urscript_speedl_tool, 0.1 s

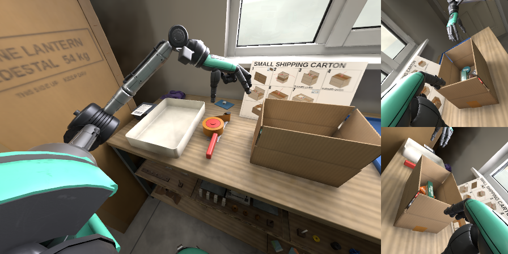R 541 263 200, -16 98 15, -66 -22 72, 96, tips 15 -9 124, 20 100 126, 4 103 125, -13 104 122, -28 102 104. L 108 200 390, 24 97 -1, -97 24 5, 96, tips 15 9 124, 24 -103 125, 6 -103 126, -10 -40 66, -21 -39 60. Base. Head 34 31. Camera 463, -7 64 77, 99 11 0

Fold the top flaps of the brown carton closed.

speedl(in_tool([0.000, 0.000, 0.000, 0.00, 0.00, 0.00]), a=5) # right
rq_move(0) # right
set_thumb([0.000, 0.000, 0.000]) # right
set_index([0.000, 0.000, 0.000]) # right
set_middle([0.000, 0.000, 0.000]) # right
set_ring([0.000, 0.000, 0.000]) # right
set_little([0.000, 0.000, 0.000]) # right
speedl(in_tool([0.000, 0.000, 0.000, 0.00, 0.00, 0.00]), a=5) # left
rq_move(0) # left
set_thumb([0.000, 0.000, 0.000]) # left
set_index([0.000, 0.000, 0.000]) # left
set_middle([0.000, 0.000, 0.000]) # left
set_ring([0.000, 0.000, 0.000]) # left
set_little([0.000, 0.000, 0.000]) # left
set_base([-0.004, 0.031, -0.02])
set_head([0.00, 0.00])
